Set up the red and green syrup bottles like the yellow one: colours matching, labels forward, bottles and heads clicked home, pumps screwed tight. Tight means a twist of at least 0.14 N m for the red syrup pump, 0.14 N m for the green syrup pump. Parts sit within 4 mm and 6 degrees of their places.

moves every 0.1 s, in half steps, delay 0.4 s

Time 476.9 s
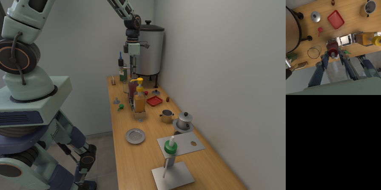C531 R487576442500600500525500403035e441456386

R501500498502614501500
R501500498502612501500
R502500496500612500500
R502500496500612500500
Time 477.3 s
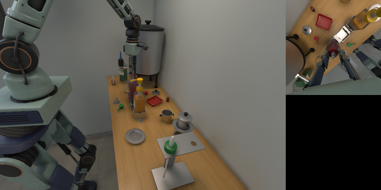C531 R487576442500600500454500411034e437455390

R500500496500612500500
R500500496500610500500e478500523
R499500497500612500500
R499500497500612500500
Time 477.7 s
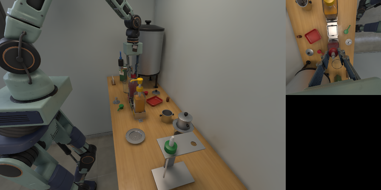C531 R487577442500600501403500476034e434455394

R499500497502612501500
R499500497502612501500
R499500497501610503500
R499500497501610503500
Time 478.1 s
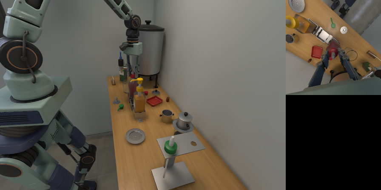C531 R487577442501600500411500546034e431455397

R499500497502610501500e479506526
R499500497502612501500
R499500497502610501500
R499500497502612501500
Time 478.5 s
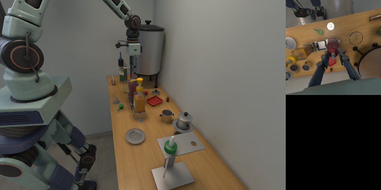C531 R487577442500600500475500597034e427456402

R499500497503614499500
R499500497501612498500
R499500497500610500500e475514530
R499500497500604500500
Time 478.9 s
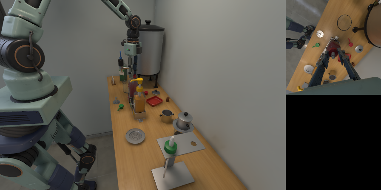C531 R487577442500600500564500577034e422458408

R500500500501566498500
R501500498500520500510
R501500498500464500500
R501500498499420497500
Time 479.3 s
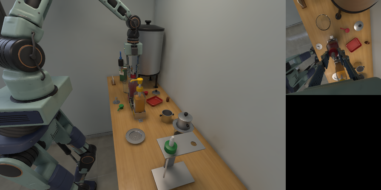C531 R487577442500600500600500507034e418461414

R500498500501402498500
R499498502500400500500
R500500500498400499500
R500500500500400500500
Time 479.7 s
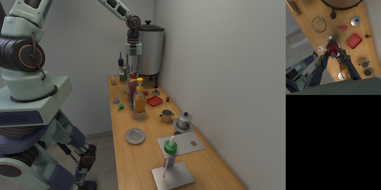C531 R487577442500600500597500525044e419460413

R498500499500400500500
R500500500500402500500e512494484
R500500500500402500500
R500500500498402499500
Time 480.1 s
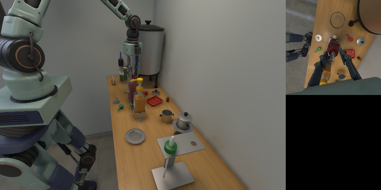C531 R487577442500600500553500585044e423458407

R500500500498402499500
R499500502500400500500
R500500500500400500500
R501500498500406500485
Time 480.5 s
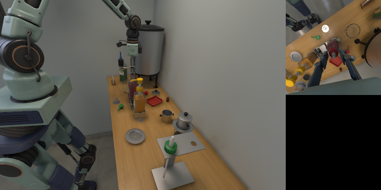C531 R487577442500600500482500598044e426456403

R500500500500440500500
R500500500500486500500
R500500500500538500500
R500500500500578500500
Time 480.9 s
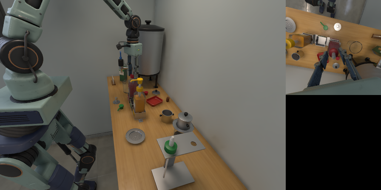C531 R487577442500600500420500560041e430455398

R500500500500596500492e480504524
R503500499500598500500
R503500499500598500500
R503500499502598501500
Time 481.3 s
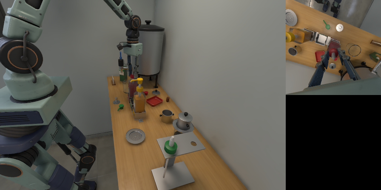C531 R487577442500600500427500569035e430455398

R503500499502600501500
R501500498500598500490
R502500496501598498500
R502500496501598498500e480508524
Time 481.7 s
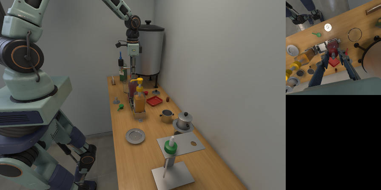C531 R487577442500600500501500600034e425457404

R502500496502600501500
R502500496500594500500
R502500496501580498500
R500500496501564498500
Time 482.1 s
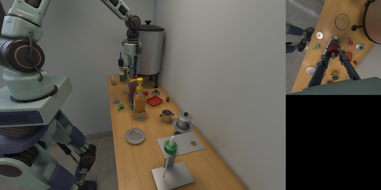C531 R487577442500600500569500573034e422458409

R500500496500546500500
R500500496498532499500
R500500496498518499500
hold
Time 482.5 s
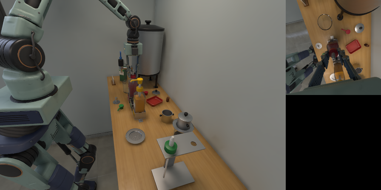C531 R487577442500600501598500521034e419460413

hold
R500500500500500500500
hold
hold
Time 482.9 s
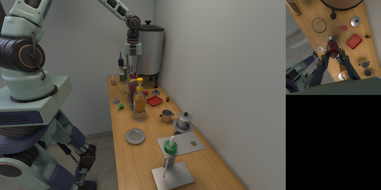C531 R487577442500600501600500507034e418461414

hold
R500500500500500500515
hold
hold
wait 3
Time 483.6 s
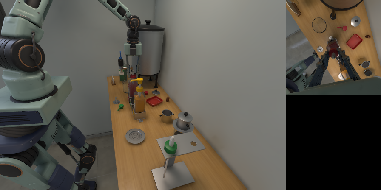C531 R487577442500600501600500507043e418461414

R500486496
R502472490500496500500
R512466468501476498500
R528472449500456496500
R551500456502440496500
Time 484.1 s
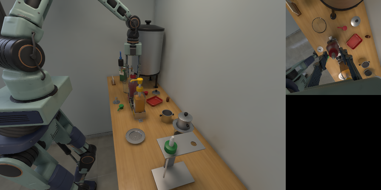C531 R487576442500600500600500507049e418460413

R571528476502428496500
R584548499502424496500
R585552517502424496500
R573558534503428497500
